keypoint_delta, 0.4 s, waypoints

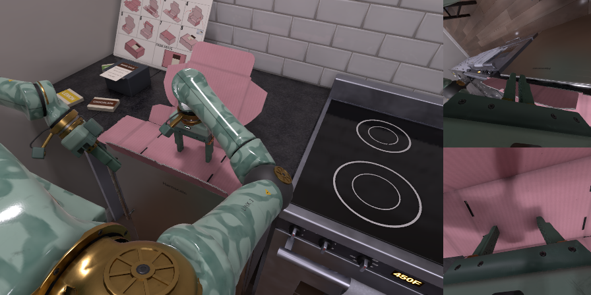R -60 533 546, 0 100 1, -90 0 44, 80. L -243 491 453, 64 75 -17, -29 44 85, 8. Base. Camera 548, 2 68 73, 100 -3 0

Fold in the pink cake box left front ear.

R502510500503500496495501500 L473498545481502443509482477 B500500500
